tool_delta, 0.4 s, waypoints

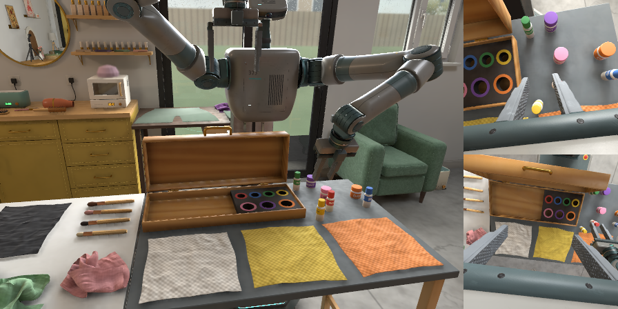R 9 89 984, 0 100 0, 99 0 15, 128. L 329 459 994, -8 91 41, 99 1 17, 46. Base. Camera 600, 0 36 93, 100 -1 0

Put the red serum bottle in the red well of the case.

R500500500500500500500 L480538531500500500500 B500500500
